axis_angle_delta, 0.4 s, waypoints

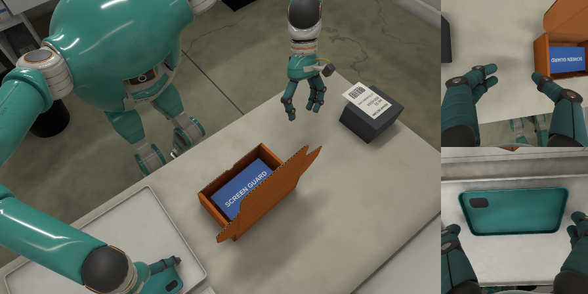R 607 -342 23, 0 -1 -100, -6 -100 1, 126, tips 0 -94 133, 12 92 135, -12 91 135. L 550 220 137, 42 -26 -87, -11 -97 23, 56, tips 0 37 145, 12 -36 147, -12 -36 147. Base. Camera 814 -232 794, -42 29 -86, 64 77 -5

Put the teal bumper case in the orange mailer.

right position: 0.0 0.0 -1.4; rotation: -0.66 -0.75 0.00 0.5; index: 0.0 0.1 -0.1; middle: 0.0 0.1 -0.1
left position: 0.0 0.0 0.0; gripper: 5.7; thumb: 0.0 0.0 0.0; index: 0.0 0.0 0.0; middle: 0.0 0.0 0.0
base: 0.0 0.0 0.0
